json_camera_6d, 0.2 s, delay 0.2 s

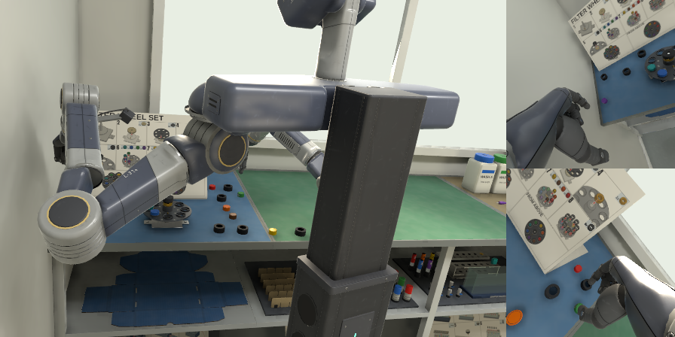R -61 -3 1542, -12 94 32, -65 -31 69, 25, tips 15 19 124, 15 75 125, 6 43 74, -9 41 66, -21 39 60. L -410 19 1041, -11 94 32, 47 33 -82, 54, tips 15 1 124, 15 -94 125, 6 -43 75, -10 -40 66, -21 -39 59. Base. Camera 613, 11 -94 -32
{"right": {"position": [-0.061, -0.003, 1.542], "rotation": [-0.751, 0.126, -0.648, -0.650, -0.312, 0.693], "gripper": 0.025, "thumb": [0.015, 0.019, 0.124], "index": [0.015, 0.075, 0.125], "middle": [0.006, 0.043, 0.074], "ring": [-0.009, 0.041, 0.066], "little": [-0.021, 0.039, 0.060]}, "left": {"position": [-0.410, 0.019, 1.041], "rotation": [0.876, -0.056, 0.480, 0.470, 0.332, -0.818], "gripper": 0.054, "thumb": [0.015, 0.001, 0.124], "index": [0.015, -0.094, 0.125], "middle": [0.006, -0.043, 0.075], "ring": [-0.010, -0.040, 0.066], "little": [-0.021, -0.039, 0.059]}, "base": [0.000, 0.000, 0.000]}

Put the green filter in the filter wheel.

{"right": {"position": [-0.040, 0.056, 1.595], "rotation": [-0.833, 0.084, -0.547, -0.541, -0.330, 0.773], "gripper": 0.025, "thumb": [0.015, 0.018, 0.124], "index": [0.015, 0.075, 0.125], "middle": [0.006, 0.043, 0.073], "ring": [-0.010, 0.041, 0.065], "little": [-0.021, 0.039, 0.060]}, "left": {"position": [-0.410, 0.019, 1.042], "rotation": [0.875, -0.056, 0.480, 0.470, 0.332, -0.818], "gripper": 0.055, "thumb": [0.015, 0.001, 0.124], "index": [0.015, -0.094, 0.125], "middle": [0.006, -0.044, 0.074], "ring": [-0.010, -0.040, 0.066], "little": [-0.021, -0.039, 0.059]}, "base": [0.000, 0.000, 0.000]}
